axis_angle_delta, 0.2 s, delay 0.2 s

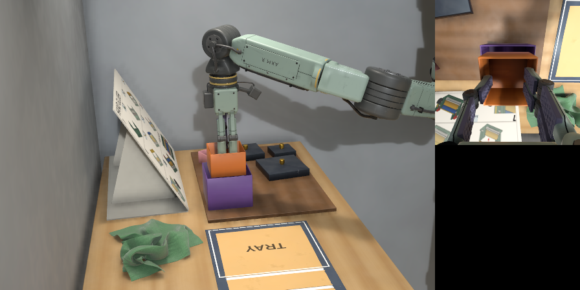R 805 91 145, 0 0 -100, -10 99 0, 53. Base. Camera 835 1383 620, -1 -94 -34, -100 2 -4

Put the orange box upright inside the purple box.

position: -0.1 0.0 -6.1; gripper: 5.4
base: 0.0 0.0 0.0
